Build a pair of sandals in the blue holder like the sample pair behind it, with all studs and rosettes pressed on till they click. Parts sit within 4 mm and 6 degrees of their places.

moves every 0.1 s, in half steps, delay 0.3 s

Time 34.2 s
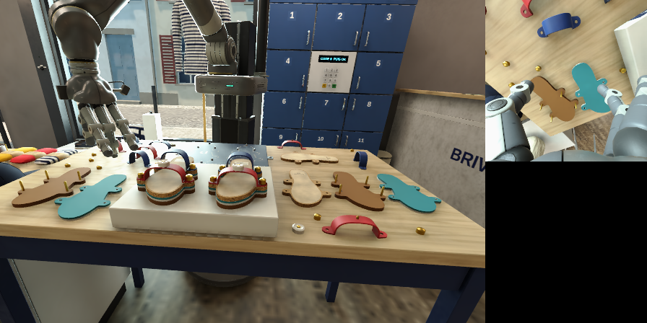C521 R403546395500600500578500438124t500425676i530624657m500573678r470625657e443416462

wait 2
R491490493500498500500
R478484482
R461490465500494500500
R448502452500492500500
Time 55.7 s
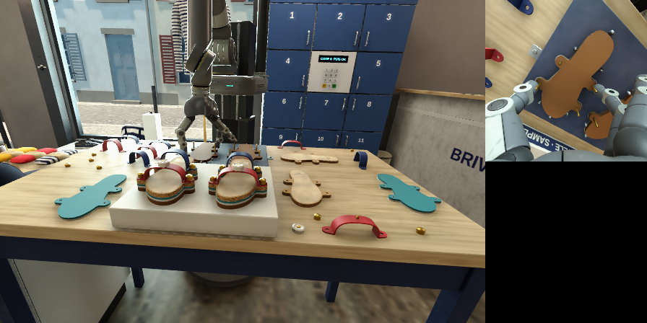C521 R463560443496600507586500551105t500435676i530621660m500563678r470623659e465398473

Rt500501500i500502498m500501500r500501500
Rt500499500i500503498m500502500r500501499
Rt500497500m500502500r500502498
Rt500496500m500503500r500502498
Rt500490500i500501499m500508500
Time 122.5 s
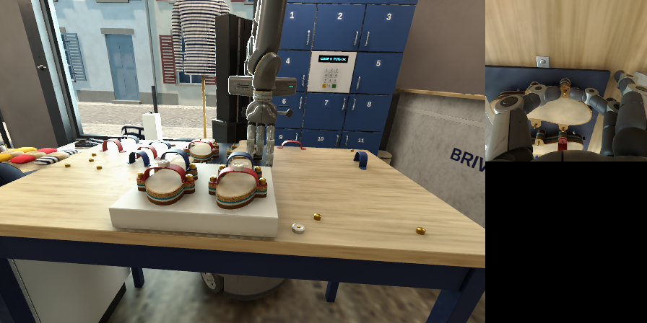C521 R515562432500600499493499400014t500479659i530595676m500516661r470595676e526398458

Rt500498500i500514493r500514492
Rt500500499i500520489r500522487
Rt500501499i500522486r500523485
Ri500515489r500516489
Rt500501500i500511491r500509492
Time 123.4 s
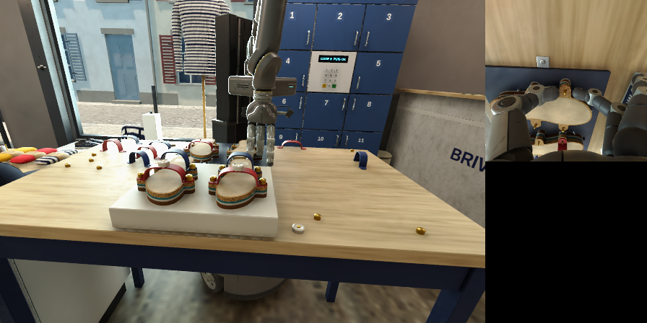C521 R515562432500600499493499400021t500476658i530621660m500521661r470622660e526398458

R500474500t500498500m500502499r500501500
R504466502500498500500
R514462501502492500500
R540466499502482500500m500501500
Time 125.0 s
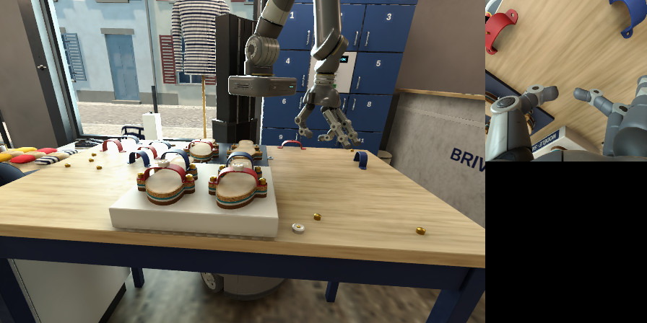C521 R568548433500600500572500431025t500475658i530624657m500523660r470625657e553392478

R604502502500454498500
R590506501500462498500
R576510500500470498500
R546516500500482498500
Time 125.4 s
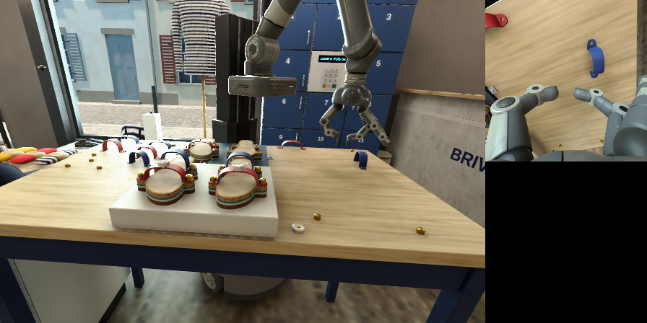C521 R592547433499600500593501464025t500475658i530624657m500523660r470625657e562397478

R518522501500492500500
R504514500
R500504500500500498500
R500500500
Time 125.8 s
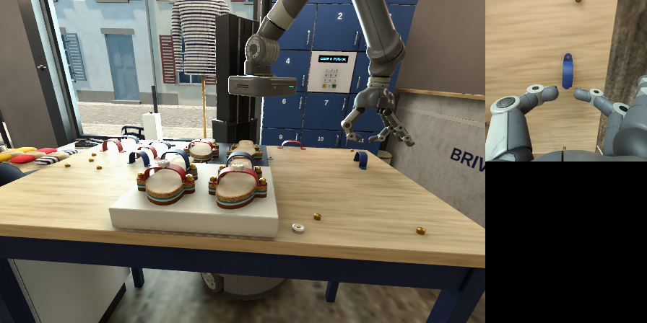C521 R606550434499600500598501483025t500475658i530624657m500523660r470625657e568401476

hold
hold
hold
hold
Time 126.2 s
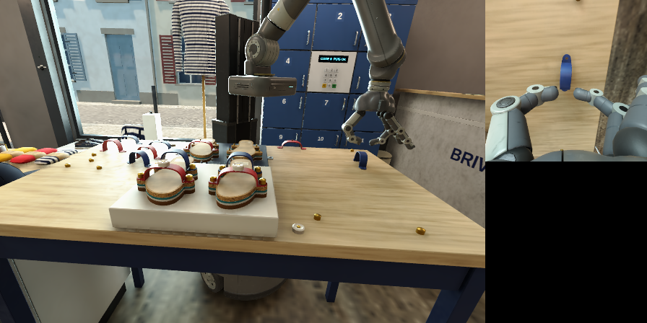C521 R606552434500600500599500483025t500475658i530624657m500523660r470625657e568402475

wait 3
R500520502500502500500
R500540504
R500540504500502500500
R500526500
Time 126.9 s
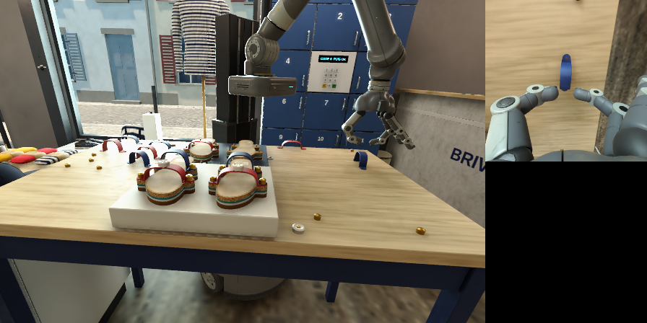C521 R606553434500600500598500482025t500475658i530624657m500523660r470625657e569403475

hold
R500502500
hold
Rt500505500m500496500
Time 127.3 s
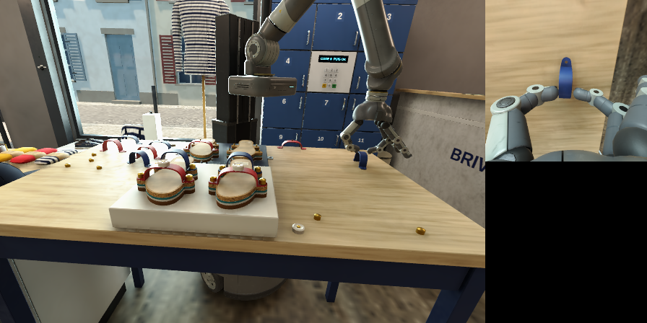C521 R606560434500600500598500481025t500475658i530624657m500523660r470625657e572406472

Rm500495500
Rt500505500
Rt500504500m500495500
Rt500499500m500499500
Rt500500498i500498502m500496498r500498501
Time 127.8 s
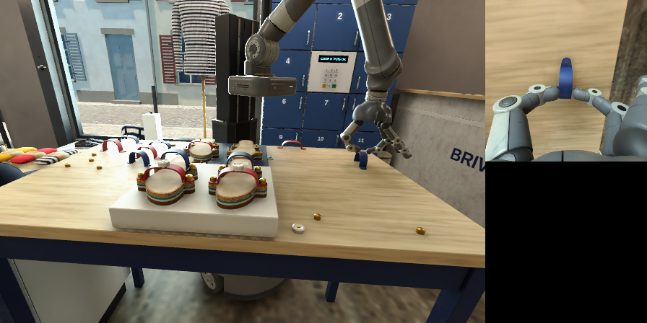C521 R606560434500600500598500481017t500479658i530624657m500519660r470625657e572406472

Rt500501498i500494505m500496498r500495504
Rt500503498i500493506m500495498r500493506
Ri500492506m500495498r500492506
Rt500504498i500492506m500494498r500492506
Rt500505498i500492506m500493497r500492506
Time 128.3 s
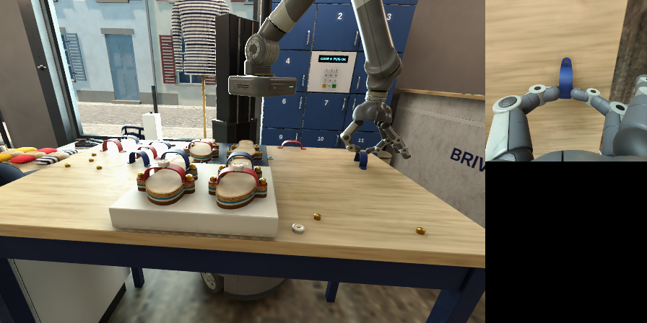C521 R606560434500600500598500482016t500478658i530620661m500518660r470621660e572406472

R500498500i500492505r500492505
R500492500i500492505r500492505
R498482500i500492505r500492505
R494464500500506500500i500492505r500492505
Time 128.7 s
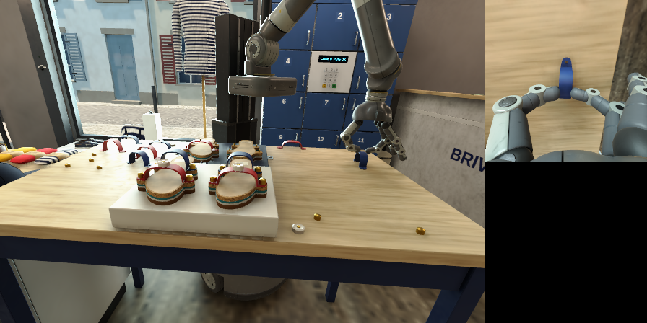C521 R606560434500600500598500482016t500478658i530611668m500518660r470611668e572406472

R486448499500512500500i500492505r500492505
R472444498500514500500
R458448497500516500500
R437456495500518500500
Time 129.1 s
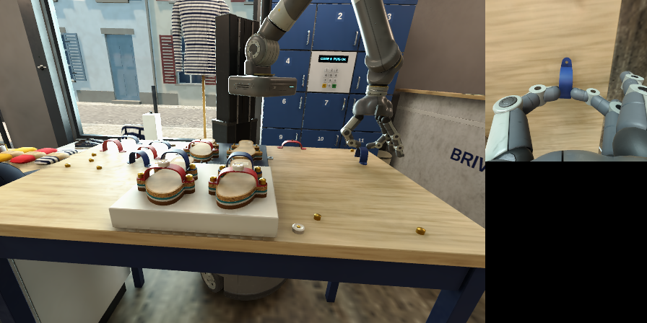C521 R605552434500600500597500477016t500478658i530601674m500518660r470601674e568401476

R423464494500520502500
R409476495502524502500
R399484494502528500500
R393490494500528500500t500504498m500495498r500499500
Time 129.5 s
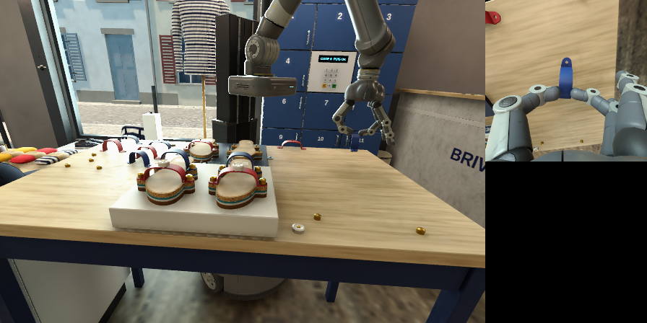C521 R592542433500600500593500464016t500478658i530598675m500518660r470598675e558393481

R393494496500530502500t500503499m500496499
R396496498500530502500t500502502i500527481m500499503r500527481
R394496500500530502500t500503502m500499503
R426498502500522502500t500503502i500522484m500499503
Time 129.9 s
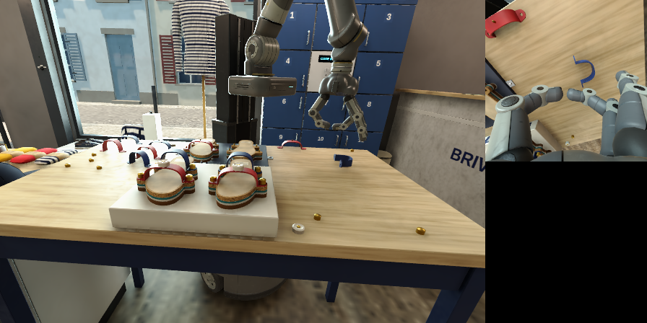C521 R568539432501600500583499444003t500483656i530598675m500510656r470597676e547388482

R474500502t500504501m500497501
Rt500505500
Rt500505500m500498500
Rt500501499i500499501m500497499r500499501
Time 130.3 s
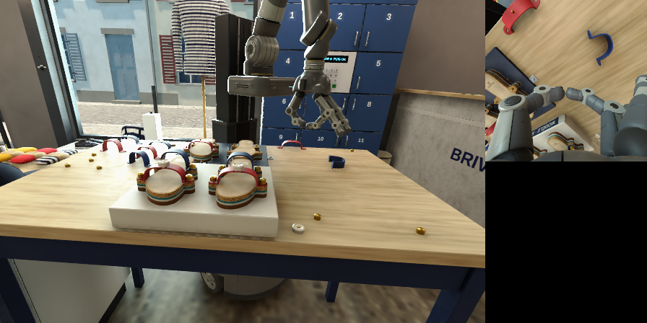C521 R553539432500600500573500432000t500487658i530625657m500508660r470624657e540386483

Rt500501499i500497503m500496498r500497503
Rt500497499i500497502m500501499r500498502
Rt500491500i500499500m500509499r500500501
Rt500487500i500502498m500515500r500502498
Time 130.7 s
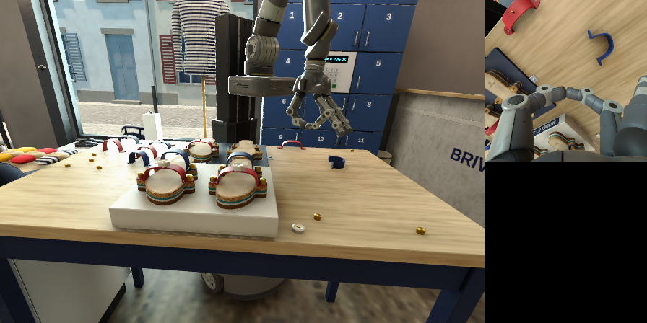C521 R553539432500600500573500432000t500488658i530624658m500508660r470624658e541386483

hold
Ri500505496r500501499
Ri500505496
Ri500503497
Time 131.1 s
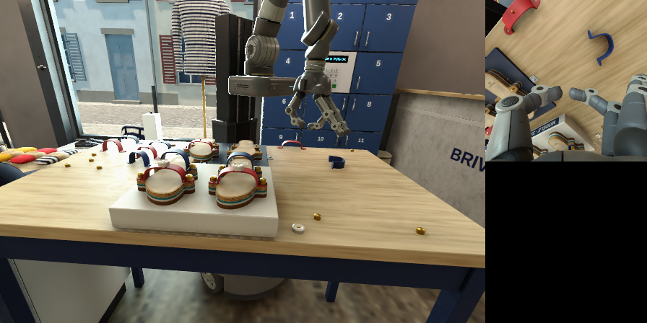C521 R553539432500600500573500432019t500478658i530621661m500520660r470622659e541386483

Rt500499500m500501500
Ri500502498
hold
hold
R514492501494510502500t500496500m500504500
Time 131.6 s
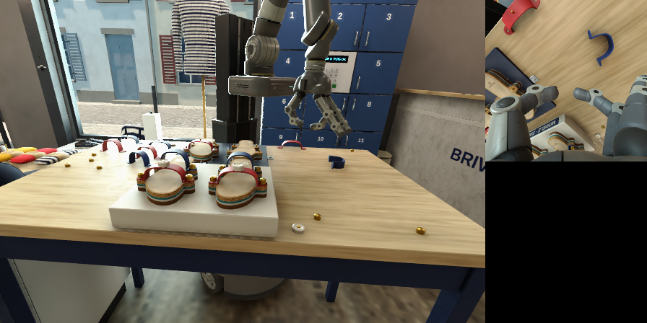C521 R553539432500600500573500432026t500474658i530622659m500523660r470623659e541386483

R528488500487520509500t500488501m500512501
R536498501485526513500t500485508m500520514
R540510499483528515500t500480518m500515516e556512518
R540514497483528517500m500509512e559518515
R542516499483530517500m500505506e574526516
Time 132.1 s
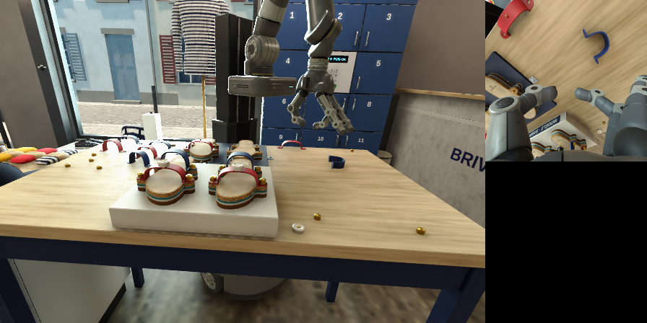C521 R557537432495600494566499425038t500469658i530623659m500530661r470623659e547386488

R548520500482532522500e588536517
R550524498482536526500e597548514
R552528496482540530500e609566513
R554530494485542533500
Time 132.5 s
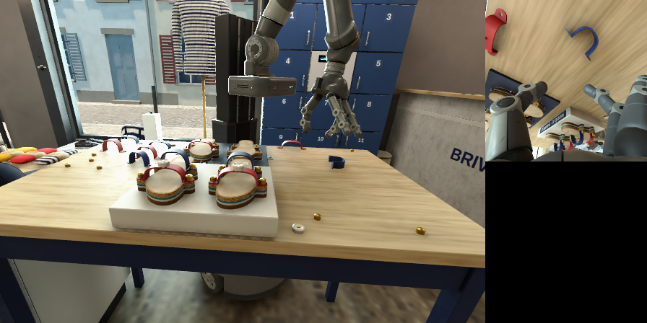C521 R566541432480597485547496412071t500450677i530623659m500545677r470623659e563392491

R560534493487544535500e603598486
R560538495491544537500e583606459
R554540494495540535500e573614454
R548542494498536530500e558616453
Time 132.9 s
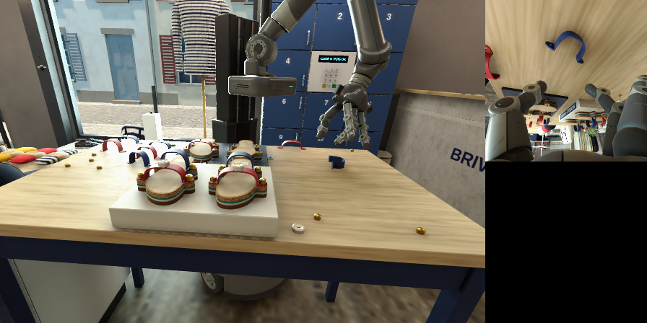C521 R577547431452587484519493402072t500451676i530623659m500547678r470623659e587409491

R532540497500524520500e537590463
R514534499501514510500
R502518500500506504500
R500506500
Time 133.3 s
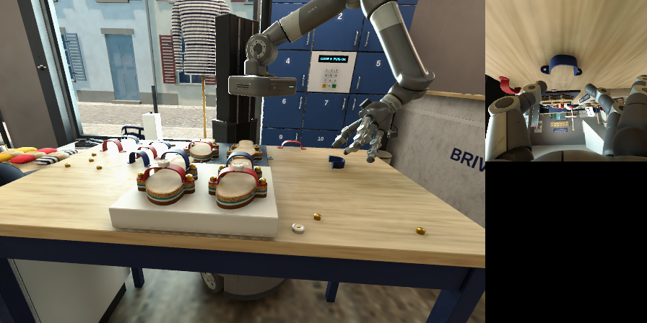C521 R588556430430571499492490401072t500451676i530623659m500547678r470623659e599433482

hold
hold
hold
hold
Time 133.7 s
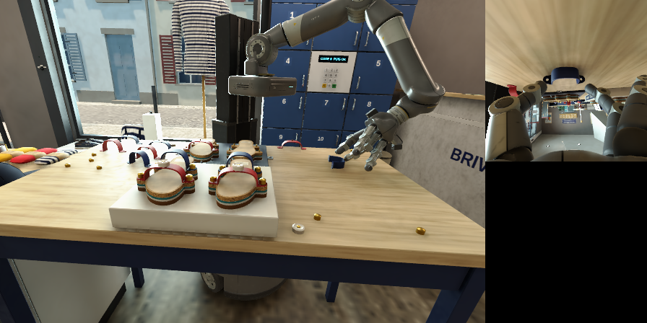C521 R589559430427569502488490401072t500451676i530623659m500547678r470623659e601437480

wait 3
R482506499
R464514501500498500500
R466522501
R480526502
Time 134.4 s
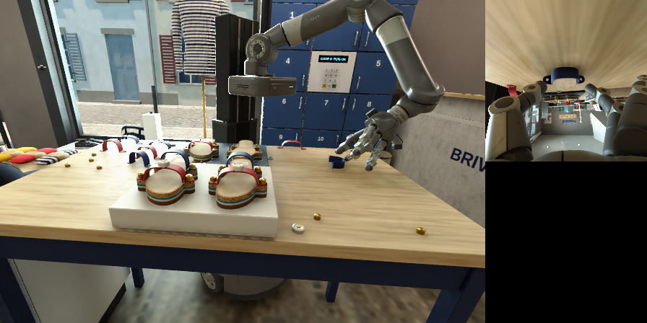C521 R589559430428569502488490401072t500451676i530623659m500547678r470623659e601436480

R492524501
R498518500
hold
Rt500505493i500502498m500495493
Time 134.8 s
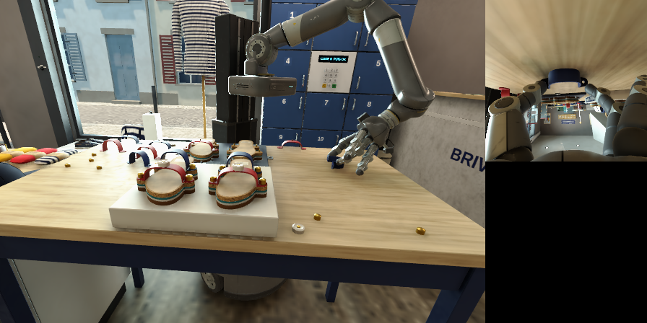C521 R583564430428569501489490401072t500451676i530623659m500547678r470623659e601438479

hold
Rt500505493m500496493
Rt500505492m500496492
Rt500504493m500496493
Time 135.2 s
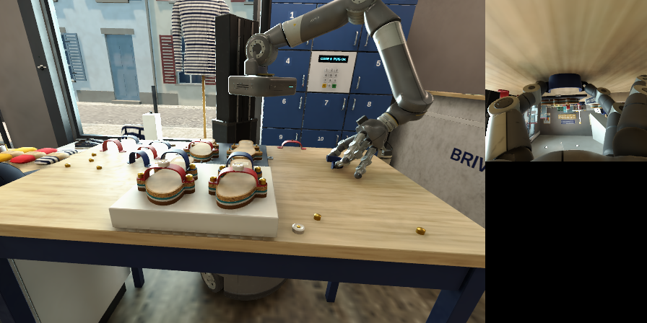C521 R583565430428569502489492401067t500453673i530623659m500543675r470623659e601439479

Rt500502500i500502498m500498501r500501499
R500500500t500502503i500499501m500494503r500498502
Rt500502504i500495504r500494505
Rt500504500i500493506m500492498r500492506
